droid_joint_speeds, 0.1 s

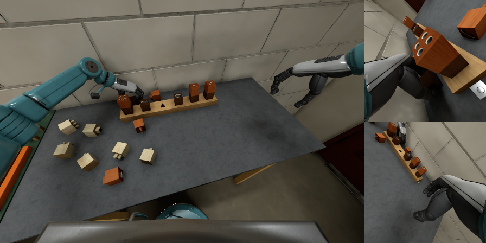R joints 51 67 -11 117 86 -89 3, 460 -330 202, 0 0 -100, 83 56 0, 59, tips 15 9 124, 21 84 125, 4 84 125. L joints 78 40 -66 63 98 -63 -64, 636 249 28, 16 5 -99, -28 96 0, 52, tips 15 -12 124, 21 -83 126, 4 -74 126. Torso joints 253. Base. Camera 165 0 459, 61 0 -79, 0 -100 0

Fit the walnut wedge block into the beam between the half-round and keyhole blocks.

[0.00, 0.00, 0.00, 0.00, 0.00, 0.00, 0.00, 0.38, 0.000, 0.000, 0.000, 0.000, 0.000, 0.000, 0.000, 0.000, 0.000, 0.00, 0.00, 0.00, 0.00, 0.00, 0.00, 0.00, 0.48, 0.000, 0.000, 0.000, 0.000, 0.000, 0.000, 0.000, 0.015, 0.000, 0.000, 0.000, 0.000, 0.00]
